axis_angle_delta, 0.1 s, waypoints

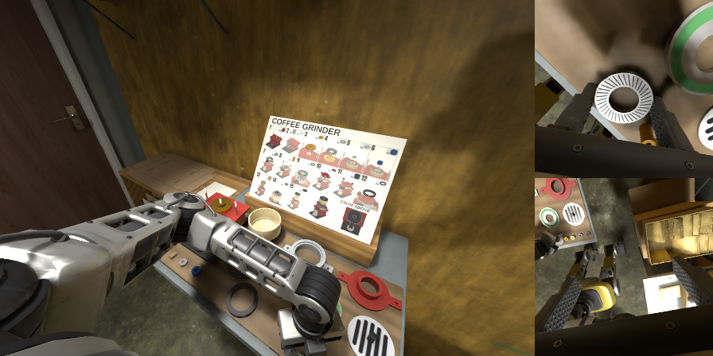R 301 -279 542, 0 0 -100, 0 -100 0, 110. L 295 60 25, 0 0 -100, 62 -79 0, 63. Base. Camera 117 45 551, 72 43 -54, 51 -86 0

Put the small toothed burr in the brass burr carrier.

right position: 0.0 0.0 0.0
left position: 1.3 2.7 2.7; rotation: 0.66 -0.39 -0.64 0.5; gripper: 5.3
base: 0.0 0.0 0.0
